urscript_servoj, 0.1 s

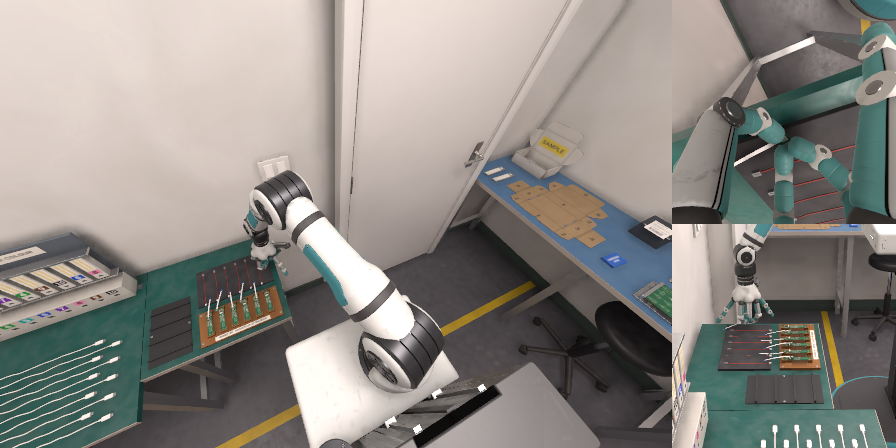R joints -20 63 83 5 34 -89, 615 219 821, -1 5 -100, -26 96 5, 9, tips 0 -13 133, 98 -32 141, 7 10 133, -7 10 133, -102 -33 139. Torso joints 790. Base. Camera 14 158 1731, 58 -26 -78, -40 -92 0
servoj([-0.3529, 1.0920, 1.4476, 0.0928, 0.5960, -1.5574])
rq_move(240)
set_thumb([0.000, -0.013, 0.133])
set_index([0.098, -0.032, 0.141])
set_middle([0.007, 0.010, 0.133])
set_ring([-0.007, 0.010, 0.133])
set_little([-0.102, -0.033, 0.139])
set_torso([0.790])
set_base([0.000, 0.000, 0.0000])

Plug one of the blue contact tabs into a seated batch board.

servoj([-0.3596, 1.0107, 1.5129, 0.0905, 0.6117, -1.5480])
rq_move(255)
set_thumb([0.000, -0.010, 0.130])
set_middle([0.005, 0.008, 0.131])
set_ring([-0.005, 0.008, 0.131])
set_little([-0.103, -0.033, 0.138])
set_base([0.000, 0.000, -0.0001])
